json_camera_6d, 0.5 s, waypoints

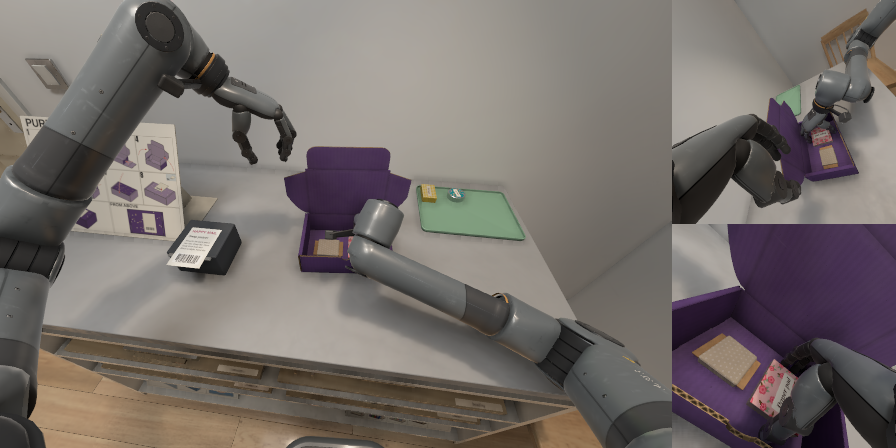R 66 57 668, 1 70 72, 4 -72 70, 85, tips 17 -4 124, 28 97 125, 6 98 125, -17 97 121. L -130 -134 492, 0 70 71, -95 23 -22, 40, tips 17 -18 124, 26 -74 125, 6 -75 125, -15 -75 121. Base. Camera 1386, 0 -70 -71
{"right": {"position": [0.066, 0.057, 0.668], "rotation": [-0.999, -0.019, 0.035, 0.038, -0.716, 0.697], "gripper": 0.085, "thumb": [0.017, -0.004, 0.124], "index": [0.028, 0.097, 0.125], "middle": [0.006, 0.098, 0.125], "ring": [-0.017, 0.097, 0.121]}, "left": {"position": [-0.130, -0.134, 0.492], "rotation": [0.317, 0.673, -0.668, -0.948, 0.226, -0.222], "gripper": 0.040, "thumb": [0.017, -0.018, 0.124], "index": [0.026, -0.074, 0.125], "middle": [0.006, -0.075, 0.125], "ring": [-0.015, -0.075, 0.121]}, "base": [0.000, 0.000, 0.000]}

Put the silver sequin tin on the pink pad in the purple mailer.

{"right": {"position": [0.067, 0.012, 0.618], "rotation": [-0.999, -0.013, 0.030, 0.030, -0.715, 0.698], "gripper": 0.082, "thumb": [0.017, -0.001, 0.124], "index": [0.028, 0.094, 0.125], "middle": [0.006, 0.097, 0.125], "ring": [-0.017, 0.095, 0.121]}, "left": {"position": [-0.130, -0.134, 0.492], "rotation": [0.317, 0.673, -0.668, -0.948, 0.226, -0.223], "gripper": 0.040, "thumb": [0.017, -0.019, 0.124], "index": [0.026, -0.074, 0.125], "middle": [0.006, -0.075, 0.125], "ring": [-0.015, -0.075, 0.121]}, "base": [0.000, 0.000, 0.000]}
